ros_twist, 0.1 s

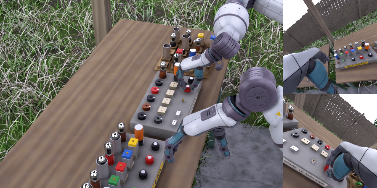R 752 -134 67, 7 -7 -99, 94 -32 9, 13, tips 21 40 153, 34 72 155, 9 75 155. L 799 496 308, 0 0 -100, -100 0 0, 119, tips 22 14 152, 30 -130 154, 6 -130 154. Base. Camera 935 1224 1062, 1 -79 -61, -100 0 -2

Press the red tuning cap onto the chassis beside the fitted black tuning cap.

right_twist: {linear: {x: -0.001, y: -0.003, z: -0.012}, angular: {x: 0.00, y: 0.00, z: 0.00}}
right_gripper: {position: 0.001}
right_thumb: {thumb_x: -0.001, thumb_y: -0.012, thumb_z: 0.000}
right_index: {index_x: 0.001, index_y: 0.010, index_z: 0.000}
right_middle: {middle_x: 0.000, middle_y: 0.000, middle_z: 0.000}
left_twist: {linear: {x: 0.000, y: 0.000, z: 0.000}, angular: {x: 0.00, y: 0.00, z: 0.00}}
left_gripper: {position: 0.119}
left_thumb: {thumb_x: 0.000, thumb_y: 0.000, thumb_z: 0.000}
left_index: {index_x: 0.000, index_y: 0.000, index_z: 0.000}
left_middle: {middle_x: 0.000, middle_y: 0.000, middle_z: 0.000}
cmd_vel: {linear: {x: 0.000, y: 0.000}, angular: {z: 0.00}}
